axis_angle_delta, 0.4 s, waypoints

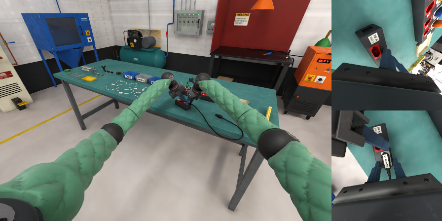R 1017 226 58, 21 37 -90, 88 -48 0, 34. L 1044 267 55, 31 -51 -80, 42 -69 60, 0. Camera 142 37 573, 77 32 -55, 38 -92 0

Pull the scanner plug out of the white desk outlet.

right position: 0.3 0.0 -0.1; rotation: -0.12 0.98 0.14 0.1
left position: 0.1 -0.2 -2.1; rotation: 0.82 0.57 0.10 1.3
